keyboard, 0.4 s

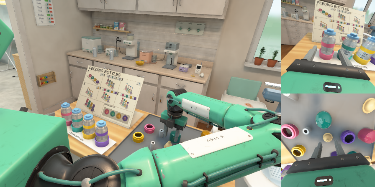R 175 510 632, 0 100 0, 83 0 -56, 43. L -410 512 745, 55 9 83, 83 1 -56, 76. Base. Camera 585, 3 42 91, 100 -6 0

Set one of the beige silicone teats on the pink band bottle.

R> a1 f4 w1
